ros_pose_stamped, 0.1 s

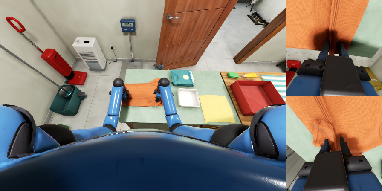R 455 -125 852, -6 7 -100, 96 -27 -7, 37. L 452 152 850, -6 -7 -100, -100 0 6, 36. Base. Head 0 63. Camera 94 0 1624, 45 0 -89, 0 -100 0
right_pose: {position: {x: 0.4554, y: -0.1255, z: 0.8520}, orientation: {x: -0.798, y: -0.601, z: 0.001, w: 0.046}}
right_gripper: {position: 0.0369}
left_pose: {position: {x: 0.4525, y: 0.1519, z: 0.8497}, orientation: {x: 0.706, y: -0.707, z: 0.004, w: 0.046}}
left_gripper: {position: 0.0360}
base: {forward: 0.0000, left: 0.0000, turn_left: 0.000}
head: {pan: -0.001, tilt: 1.101}

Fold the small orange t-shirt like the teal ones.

right_pose: {position: {x: 0.4664, y: -0.1276, z: 0.8547}, orientation: {x: -0.792, y: -0.609, z: -0.008, w: 0.044}}
left_pose: {position: {x: 0.4625, y: 0.1529, z: 0.8514}, orientation: {x: 0.706, y: -0.707, z: 0.010, w: 0.040}}
base: {forward: 0.0001, left: 0.0001, turn_left: 0.000}
head: {pan: 0.000, tilt: 1.101}
